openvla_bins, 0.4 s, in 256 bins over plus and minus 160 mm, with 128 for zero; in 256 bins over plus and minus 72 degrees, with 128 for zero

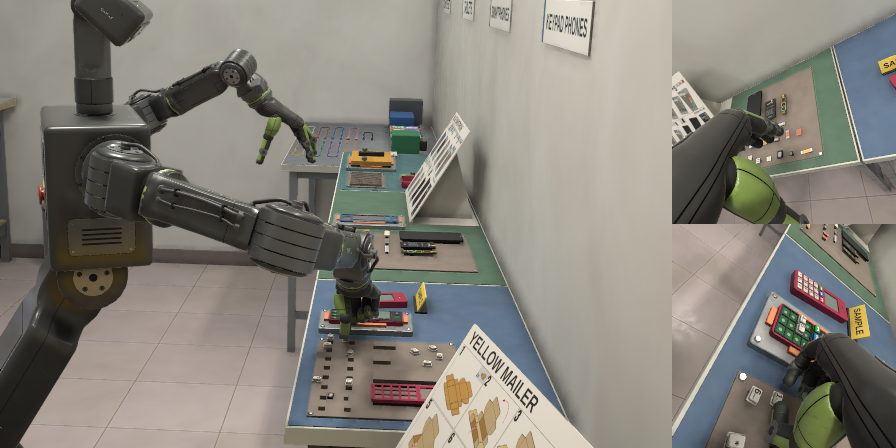R 21 205 1689, -3 97 24, 16 -23 96, 7, tips 17 31 106, 18 63 108, 7 43 74, -10 40 66, -21 39 60. L -110 -145 2040, -3 97 24, -95 5 -31, 96, tips 15 12 123, 21 -106 124, 4 -106 125, -13 -107 122, -28 -104 102. Base. Camera 1505, 3 -97 -24

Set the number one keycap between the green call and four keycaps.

127 134 129 128 128 128 21 128 128 128 128 128 128 128 128 128 128 128 128 128 128 128 128 128 128 128 128 128 255 128 128 128 128 128 128 128 128 128 128 128 128 128 128 128 128 128 128
